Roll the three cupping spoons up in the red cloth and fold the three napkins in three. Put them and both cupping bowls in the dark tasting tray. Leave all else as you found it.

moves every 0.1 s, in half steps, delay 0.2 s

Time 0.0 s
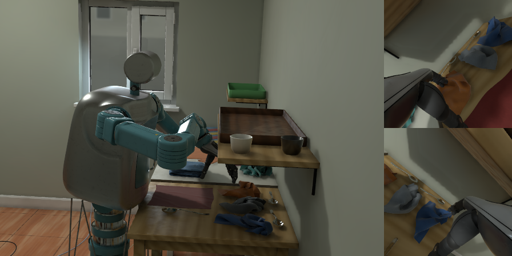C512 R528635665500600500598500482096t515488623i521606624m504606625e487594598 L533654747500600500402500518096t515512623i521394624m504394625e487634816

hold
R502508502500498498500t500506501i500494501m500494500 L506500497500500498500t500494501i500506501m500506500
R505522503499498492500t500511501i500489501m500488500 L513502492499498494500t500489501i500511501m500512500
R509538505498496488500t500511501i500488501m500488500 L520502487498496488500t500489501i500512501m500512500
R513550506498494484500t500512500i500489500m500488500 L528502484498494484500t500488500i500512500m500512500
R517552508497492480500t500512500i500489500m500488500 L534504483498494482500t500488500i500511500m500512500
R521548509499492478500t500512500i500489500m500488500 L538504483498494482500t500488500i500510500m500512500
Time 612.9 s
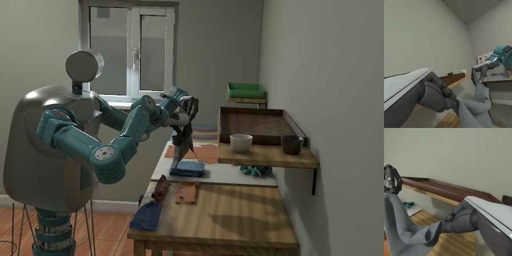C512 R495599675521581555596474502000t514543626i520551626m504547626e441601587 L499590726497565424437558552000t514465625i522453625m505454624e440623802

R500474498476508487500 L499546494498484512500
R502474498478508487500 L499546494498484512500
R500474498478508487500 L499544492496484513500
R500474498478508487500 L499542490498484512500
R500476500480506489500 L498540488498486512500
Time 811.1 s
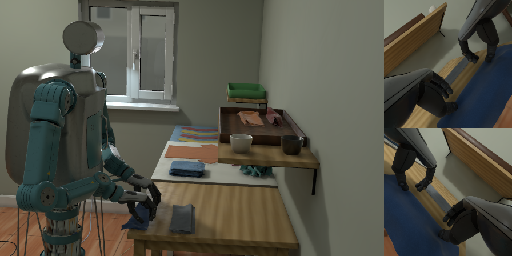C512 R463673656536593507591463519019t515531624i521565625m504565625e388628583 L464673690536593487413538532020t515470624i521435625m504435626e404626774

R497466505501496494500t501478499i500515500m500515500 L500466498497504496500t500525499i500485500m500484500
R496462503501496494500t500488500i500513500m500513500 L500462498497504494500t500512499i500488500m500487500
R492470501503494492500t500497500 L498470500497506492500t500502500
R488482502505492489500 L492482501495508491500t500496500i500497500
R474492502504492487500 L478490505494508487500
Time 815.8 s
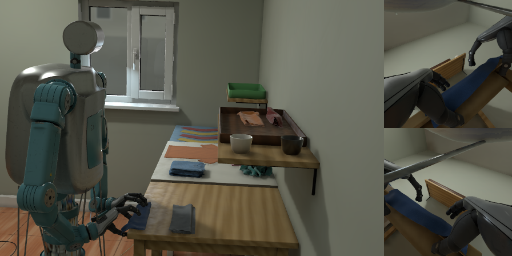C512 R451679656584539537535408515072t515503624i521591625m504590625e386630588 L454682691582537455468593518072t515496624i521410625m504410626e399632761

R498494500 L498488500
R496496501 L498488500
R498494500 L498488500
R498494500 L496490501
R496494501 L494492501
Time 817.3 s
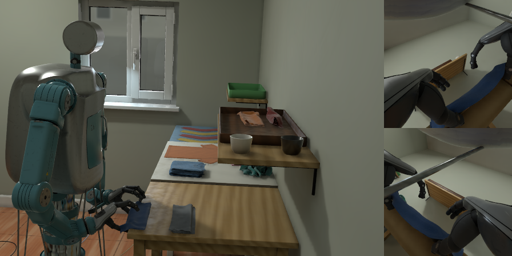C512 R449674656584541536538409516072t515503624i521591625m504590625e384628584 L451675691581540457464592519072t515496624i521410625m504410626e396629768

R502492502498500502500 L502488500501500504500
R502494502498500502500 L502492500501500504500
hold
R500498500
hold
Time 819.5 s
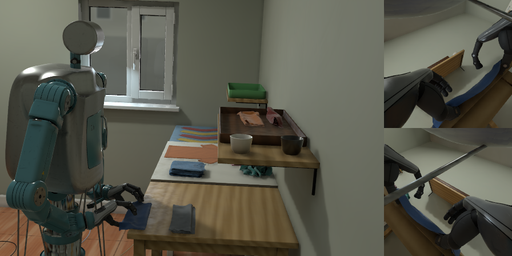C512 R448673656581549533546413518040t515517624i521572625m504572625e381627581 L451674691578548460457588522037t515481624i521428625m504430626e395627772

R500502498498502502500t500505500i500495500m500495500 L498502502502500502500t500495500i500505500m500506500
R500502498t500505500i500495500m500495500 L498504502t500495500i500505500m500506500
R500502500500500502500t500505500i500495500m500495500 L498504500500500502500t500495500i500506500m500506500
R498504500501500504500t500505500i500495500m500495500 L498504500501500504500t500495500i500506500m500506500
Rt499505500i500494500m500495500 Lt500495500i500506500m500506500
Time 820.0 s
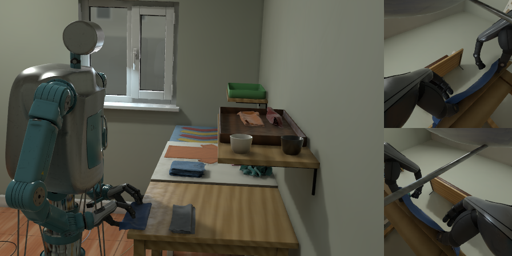C512 R447674656580551532547414519023t516525625i521563626m504563625e381626581 L450674692577551461455586523021t515474624i521437626m504440626e394627773

R498502498498500502500t499505500i500494500m500495500 L498502502502500502500t500495500i500506500m500506499
R498502498498500502500t500505500i500494500m500495500 L498502502502500502500t500495500i500506500m500506499
R498504498t500506500i500494500m500495500 L498504502t500495500i500506500m500506500
R498504500498500502500t500506500i500494499m500495500 L500504500500500502500t500495500i500507499m500504500
Rt500506500i500493498m500494500 L500502500501500504500t500494500
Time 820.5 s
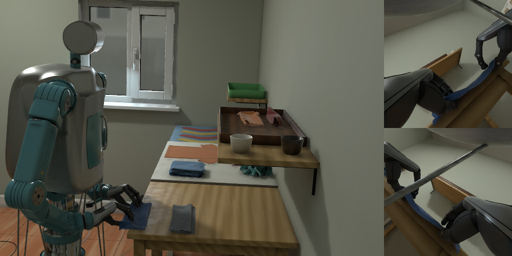C512 R447675655579553531549415519008t515532625i521555626m504555626e380626581 L450675692575553461453585524004t515467625i521446626m504449625e394626773

R500502500500500502500t500506500m500494500 L498502500t500493499i500505498
R500502498500500502500t500508499 Lt500493498m500503499
Rt500509498i499496499m500496498 L500502500t501485495i499509496m500506497
Rt501517494i498490496m501493496 Lt502477491i498513494m501508495
Rt502524491i497485494m501491495 Lt502475491i497514494m501509495
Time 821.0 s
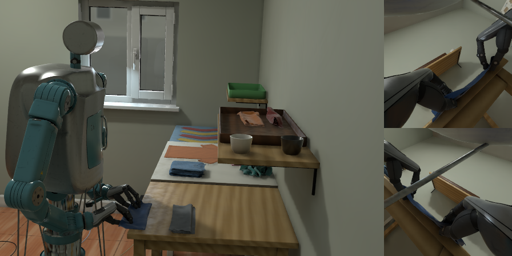C512 R447676655578555531551416520000t515536626i522550626m504550627e380626581 L449676692574554461451584524000t515465626i522451625m504451626e394626773

Rt502525490i498484493m501490495
hold
hold
Li495511495
hold
Li495512494
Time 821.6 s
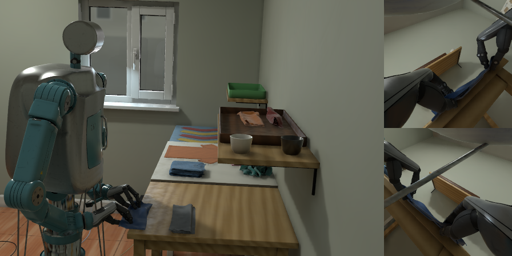C512 R447676655578555531551416520000t514536626i518549625m505550627e380626580 L450676692575554461451584524000t516466626i525454624m504452626e394626773

hold
hold
hold
Lt502474490i495511495
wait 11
R500492500498502502500 L502492502502502502500
R502482500 L502484502
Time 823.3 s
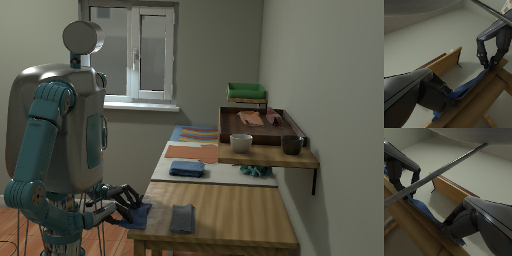C512 R447676655578555531551416520000t514536626i518549625m505550627e380626580 L449676692574554461451584524000t515466626i523453625m504452626e394626773

R502476500500502502500 L504478501502502502500
R504476497500502502500 L506476501500502502500
R508476499498502502500 L508474501500502502500
R510476501 L510474501500500502500
R510480499500500502500 L510478499502500502500
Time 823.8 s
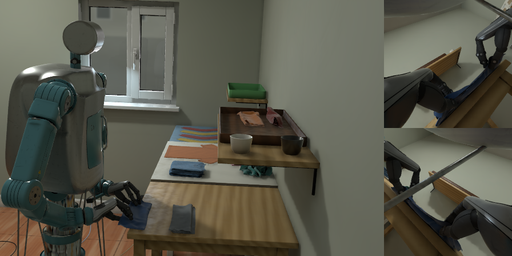C512 R447672655577556530553417520000t514536626i518549625m505550627e378625578 L450672692573556461450583526000t515466626i523453625m504452626e394624777

R508486499500500502500 L510484499
R506492499
hold
hold
hold
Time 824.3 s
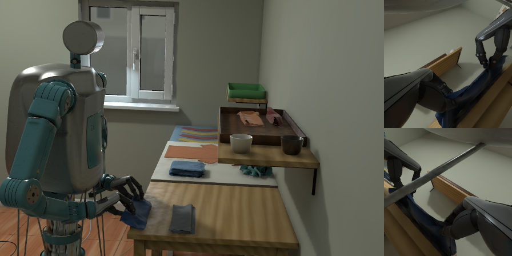C512 R449667655576558529554418520000t514536626i518549625m505550627e378623577 L452667692572558461449582527000t515466626i523453625m504452626e394623779

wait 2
R506488499 L506490501500500502500
R512478498498502502500 L512478500
R518470500 L518470500501498504500
R522466499499502504500 L522466499
R528462496499502504500 L526462498503498504500
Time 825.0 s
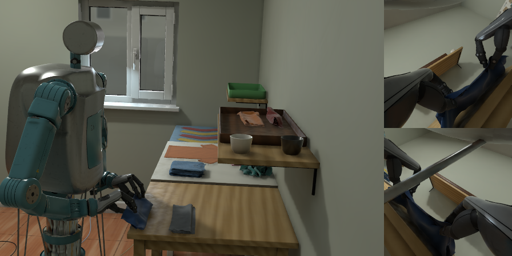C512 R451665655576558528555419520000t514536626i518550625m505550627e378623576 L454665692572558461449581527000t515466626i523453625m504453626e395622780

R532460496499502504500 L532460498503498504500
R538458497499502504500 L538458497503498506500
R546456498497500506500 L546456496503498506500
R554456497497500506500 L554456497503500506500
R560456496497502506500 L560456496503500506500
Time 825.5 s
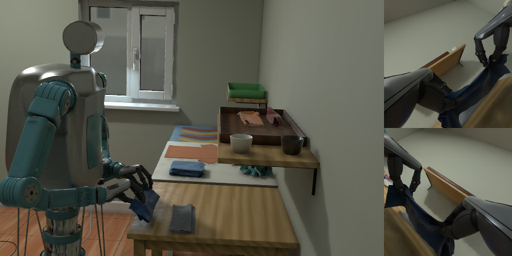C512 R459654654574562526559422520000t514536626i518550625m505550627e379622574 L462654691570562464444578528000t515466626i523453625m504453626e396621782

R560454496499502506500 L560454494505498507500
R560452496499502508500 L558452494505498507500
R556452494497502508500 L556450494503500506500
R552450497497500506500 L554448495503500506500
R550446495499500504500 L552446495503498506500
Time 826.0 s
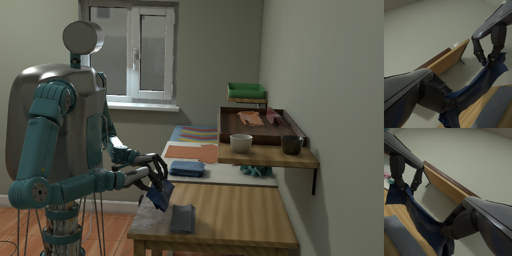C512 R475642653570568524564426521000t514536626i518550625m505550627e386623574 L478643690566568467440574530000t515466626i523453625m504453626e403621781

R550444495499502504500 L548444495503498506500e562488497
R548442495499502506500 L546442496e564484497
R546440498 L546440496501498504500
R542438496499500504500 L544438496501498506500
R538438497499502504500e566476497 L538436495503500506500
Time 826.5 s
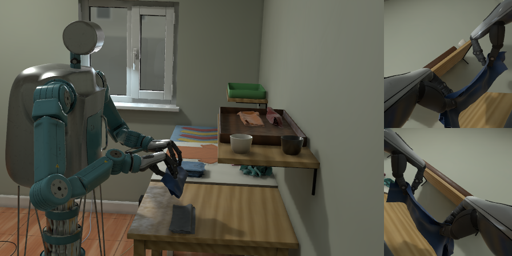C512 R488628652567571522568430522000t514536626i518550625m505550627e401621572 L491628689563571469436570531000t515466626i523453625m504453626e418619780

R534436497499502504500e564474497 L532436496503500504500
R530434498499502504500 L528434498502498502500
R524430497 L526432498500498502500
R522430497498500502500 L522430497500498502500
R520430497498500502500 L520428497e555468486
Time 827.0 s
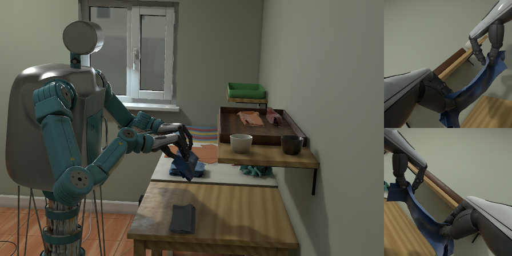C512 R497611651564574520571433522000t514536626i518550625m505550627e418615572 L500611688561574472433567531000t515466626i523453625m504453626e433614778

R520426497498502502500 L520428497502498502500e557462486
R520426497 L520428497503500504500
R520426497500502502500 L520426497501500504500
R520426497 L518424498
R520420497e552452509 L518420498
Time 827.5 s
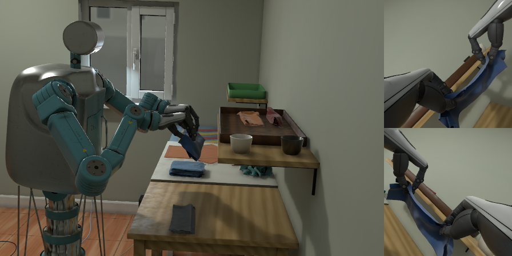C512 R502592650563575519572434522000t514536626i518550625m505550627e432608574 L505592687560576473431566532000t515466626i523453625m504453626e447605774

R518416498e552446509 L518418498
R516416498 L518416498
R518422498 L518420498
R520428497 L520428497
R524442497 L524444497
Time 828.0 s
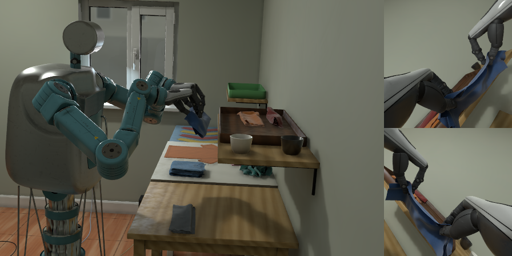C512 R506573650563576519573435521000t514536626i518550625m505550627e445596577 L509573686559576473431565531000t515466626i523453625m504453626e459594768

R528458498 L528456498
R540472496 L538470497
R550478495 L550480495
R562484493 L564486495e511482490
R572486494 L572486494e512480486
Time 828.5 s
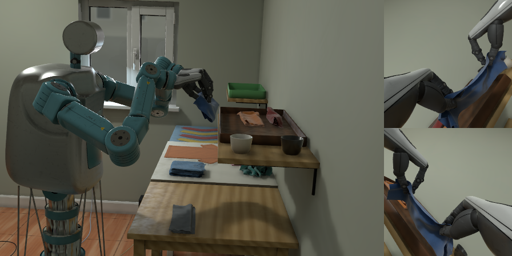C512 R515559649562576519573435521000t514536626i518550625m505550627e452587580 L517559685559576473431565531000t515466626i523453625m504453626e465585763

R580490493 L578488493e513482480
R582492493 L582490493e513484476
R584494494 L584494492i496513494e513482474
R582496495 L582498493
R578500495 L580500495
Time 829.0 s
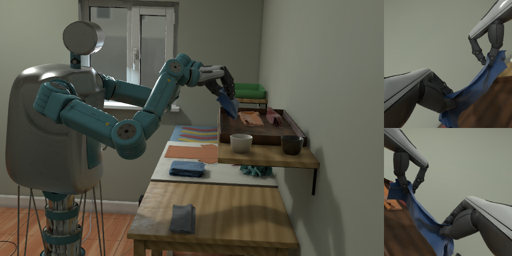C512 R534556647562576519573435521000t514536626i518550625m505550627e456582584 L537556684559576473431565531000t515465625i523453625m504453626e469580759

R576504496 L576504496
R572506496 L572508494499500496500
R570510494500498498500 L568512495
R564514495501498496500 L564514497
R560518496 L560516496498502498500
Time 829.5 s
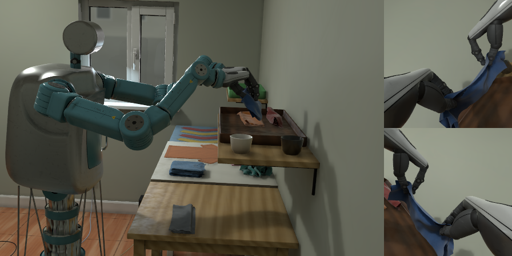C512 R554557646562576519573435522000t514536626i518550625m505550627e461577592 L557557682559576473431565531000t515465625i523453625m504453626e472575751

R554518497 L554518495
R548516497 L550518497
R544518498500500498500 L544520498500500498500
R538516497 L538516497
R532518498 L532518496
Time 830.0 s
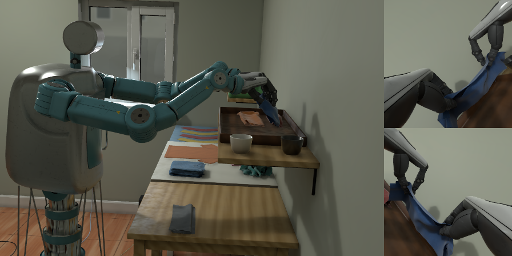C512 R569561645563575520572434522000t514536626i518550625m505550627e464573599 L572561681560575471432566532000t515465625i523453625m504453626e474571743

R528520498 L528520500
R524520501 L524522499
R520520499 L520522499
R516518498 L516518498
R514516498 L514514500
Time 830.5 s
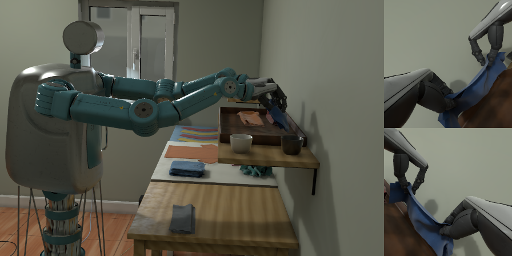C512 R576565644563575520571434522000t514536626i518550625m505550627e465570605 L579565680560575471432567531000t514465625i523453625m504453626e474568736

L508508499
R502502500
hold
hold
hold
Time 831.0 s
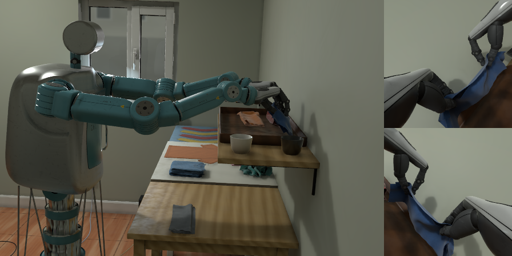C512 R579568644563575520571434522000t514536626i518550625m505550627e466569608 L582568680560575471432567531000t514465625i523453625m504453626e474566733

hold
hold
hold
B506501500
B516501500
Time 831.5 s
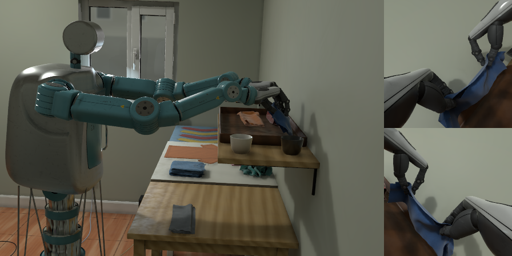C512 R579568644563575520571434522000t514536626i518550625m505550627e466569608 L582568680560575471432567531000t514465625i523453625m504453626e474566733

B522501500
B518501500
hold
hold
hold
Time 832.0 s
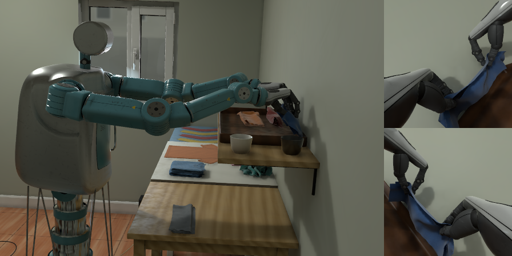C512 R588569644563575520572434522000t514536626i518550625m505550627e473569608 L591569680560575471432566531000t514465625i523453625m504453626e482566733

hold
hold
hold
hold
hold
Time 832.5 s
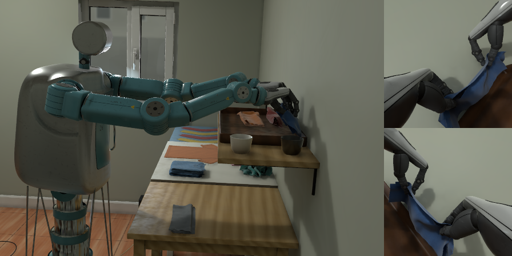C512 R587569644563575520572434522000t514536626i518550625m505550627e473569608 L590568680560575471432567531000t514465625i523453625m504453626e482566733

hold
hold
hold
R500504500 L500504500
R500508498 L500508502
R500512498500502500500 L500512502500498500500
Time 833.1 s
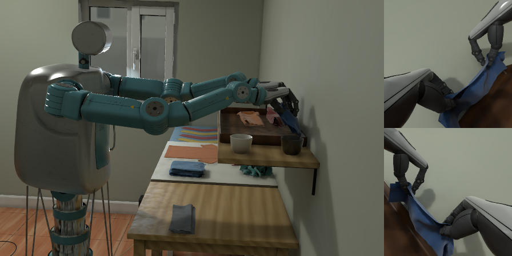C512 R587568644563575520571434522000t514536626i518550625m505550627e473569608 L589568680560575471432567531000t514465625i523453625m504453626e482566733

R499512496 L499514504
R500516498500502498500 L498516502
R500518498500502498500 L498518502502498500500
R499518496500504500500 L498518502
R497518496 L496520503500498500500
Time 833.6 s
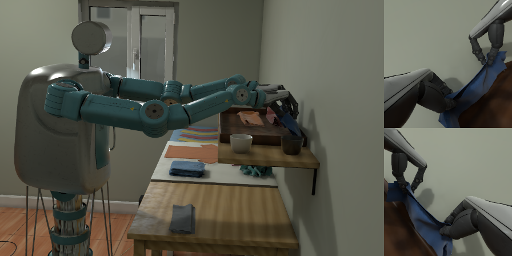C512 R587571644564574519571433521000t514537626i518550625m505550627e473571607 L589571681560574472432567531000t514465625i523453625m504453626e482569734

R496520499 L496520503
R496518499500502500500 L496518503500498500500
R494518499 L494516501
R492518499500502500500 L494518503500498500500
R492518499 L492518503
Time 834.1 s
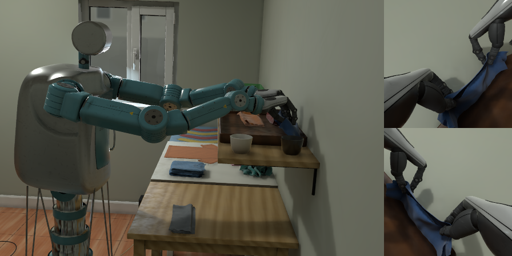C512 R586576644564574518572433520000t514537626i518550625m505550627e472575606 L589576681561574473432567530000t514465625i523453625m504453626e481573735

R492518499500502500500 L490518503500498500500
R490516499 L488516502
R488516500498502500500 L488514502500498500500
R488514500498502500500 L488514502500498500500
R486512500500502502500 L486514502
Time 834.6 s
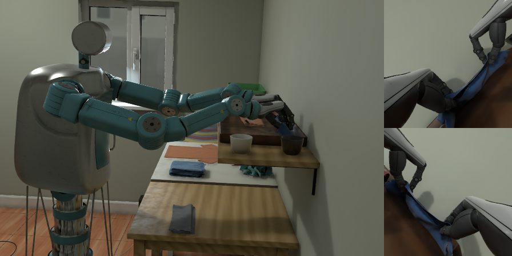C512 R584581644565574517572433518000t514537626i518550625m505550627e471581605 L586581681562574474431567529000t514465625i523453625m504453626e480579737

R486512500500502502500 L484512502500498502500
R484512500 L484510502
R484510500498502502500 L484510502502498502500
R484508500 L484510500502498502500
R484506500498502502500 L482506500500498502500
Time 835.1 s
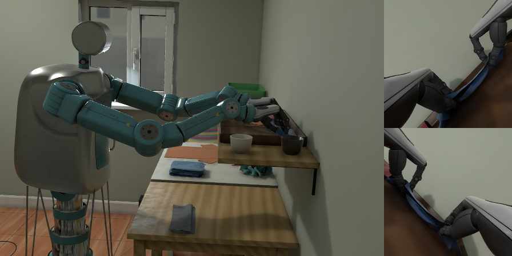C512 R580584644565575516573434517000t514537626i518550625m505550627e469586603 L583584681562575475431567527000t514465625i523453625m504453626e478584739

R482504500500502502500 L482504502500498502500
R484504500500502502500 L484502502
R486502500 L486502502
R488502500498502502500 L488502502500498502500
R490502499 L490502501
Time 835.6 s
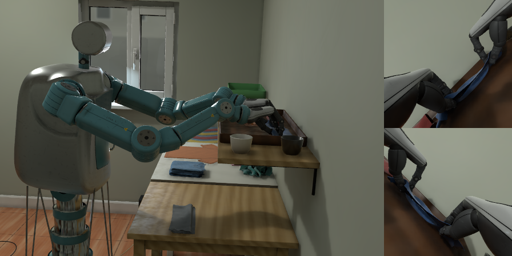C512 R576585644564576514574435516000t514537626i518550625m505550627e467590601 L579585682561576477429565527000t514465625i523453625m504453626e477588741

R492500499 L492500501500500502500
R494500499 L494500501
L496500501
hold
hold
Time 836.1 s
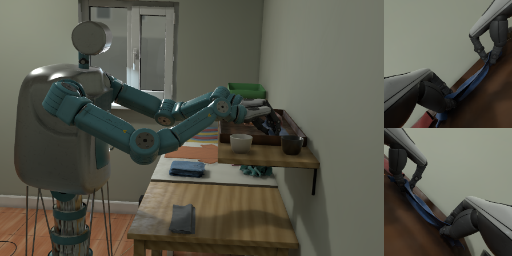C512 R573586645563576513575436516000t514537626i518550625m505550627e466591600 L576586682560576477428565526000t514465625i523453625m504453626e476590742

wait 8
R500498500500500502500t503523491i501486494m500492495 L502498500502500502500t503478492i497511495m501506497
R502498502t502512495i502496498m499501497 Lt502488496i498501499m500497499
R504496501500500502500t500498498i501510500m499511498 L502498498500500502500t501501499i499490501m500486501
R503496504500500502500t499491499i499513500m500516500 L504498497500500502500t501507500i499484501m500486501
R503498504498500502500t500489500i500515499m500513501 L503496495500500502500t500510500i499484500m501486499
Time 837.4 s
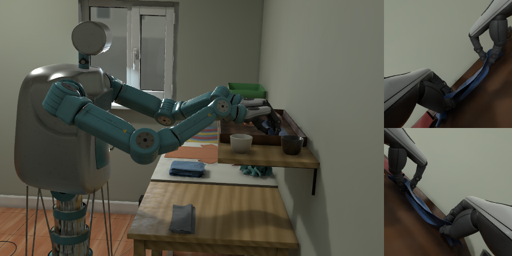C512 R573586644562577513575436516000t516538625i522550626m504549625e466591601 L576586682560577478428564527000t515464625i523451625m504452626e476589742

R502500502498500502500t500493501i500509500 L501498496500500502500t500507500i499491499m500493499
R502498502i500503500 L501498496500500502500i499498500
R502498502500500502500 L502498498502500502500
R502498502 Li500501500
hold
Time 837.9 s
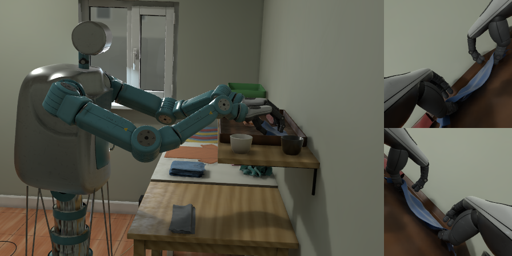C512 R574585645561578513577438516022t515528625i521565625m504565625e467590601 L576585681558578479426562527022t515471624i521434626m504435625e477588741

hold
Lt500499500
hold
R496500501500500502500 L498500500500500502500
R492500501499500504500 L492500501501500504500
R486500502499502508500 L484500500501498508500
R478500501497504510500 L478502501503498510500
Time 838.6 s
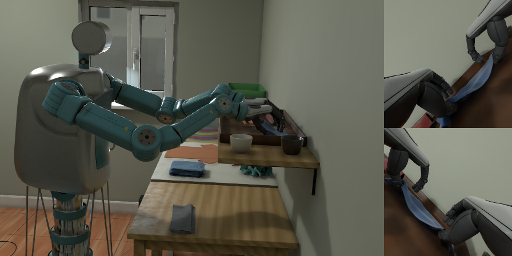C512 R574585645560579513577439516021t515528625i521565625m504565625e467589602 L576585681558579479426561527021t515471624i521435625m504435625e477587741

R474500502498502512500 L476500501504498512500
R472502502498500512500 L474500502504498514500
R474500504498500512500 L474500500504500514500e503490510
R476500503496500513500 L474498500506500511500
R478492503497500510500e505486491 L478492501505500509500
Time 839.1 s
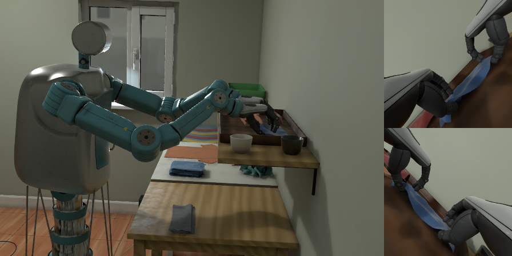C512 R567585646552585510583447516021t515529625i521565625m504565625e467589601 L570585682550585482420553527021t515471624i521435625m504435625e477587742

R482484502499500508500 L482484500503500508500
R486476502499500506500 L486476500501500506500
R488470500499500504500 L488472502501500504500
R488470502501500504500 L490470501501500504500
R490472499 L490472501
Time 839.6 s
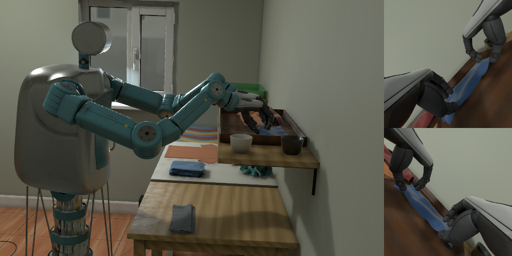C512 R562582646546589509587454517021t515529625i521565625m504565625e468586599 L564582682544589485416546529021t515471624i521435625m504435625e478584743

R492474501 L492472499
R492474501498500502500 L492474499
R492472501 L492474499500500502500
R494472501 L494472501
R496476501 L496474501
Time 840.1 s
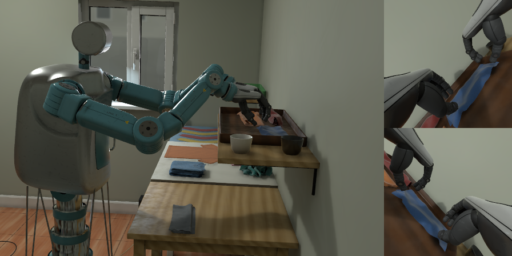C512 R559575646544590508588456517021t515529625i521565625m504565625e469582599 L562575682542589485415545529021t515471624i521435625m504435625e479580743

R498478500 L498478500
R498482500 L498482500
R498486500500500502500 L498486500
R500492500 L500492500
hold
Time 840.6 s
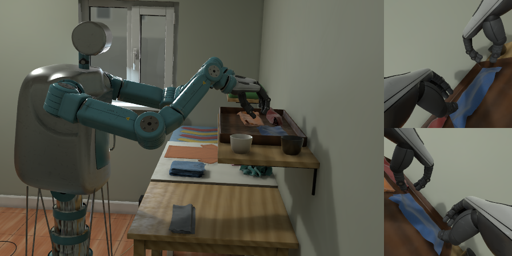C512 R558569646544590508588456517021t515529625i521565625m504565625e470579600 L561569682542590485415544529021t515471624i521435625m504435625e480577742

hold
hold
B495500500
B483501500
B470501500
B464501499
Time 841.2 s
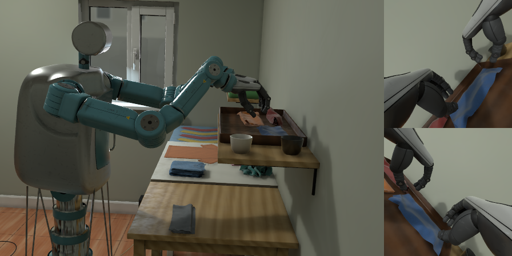C512 R558568646543590508588456517021t515529625i521565625m504565625e470578600 L561568682542590485415544529021t515471624i521435625m504435625e480576742

B470501499
B485501500
L510508501500500502500
hold
hold
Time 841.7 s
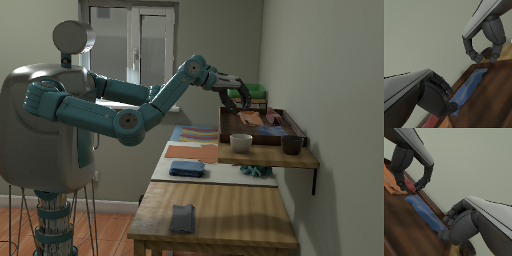C512 R542567648543590508588456517021t515529625i521565625m504565625e455578602 L545567683542589485415545529021t515471624i521435625m504435625e465576744

hold
hold
hold
hold
hold
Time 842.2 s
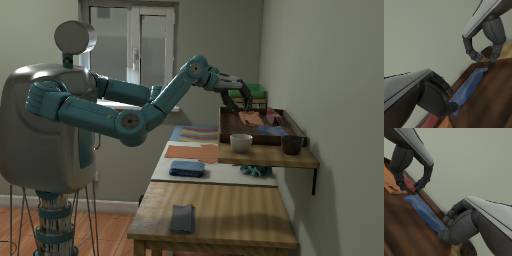C512 R544568648543590508588456517021t515529625i521565625m504565625e456578602 L546568683542590485415544529021t515471624i521435625m504435625e466576744

R478500501 L478500503
R456500502 L456500504
R434500501500498498500 L434502507500500498500
R421502501500498498500 L422502507500502498500
R417504501502498498500 L417504510500502498500
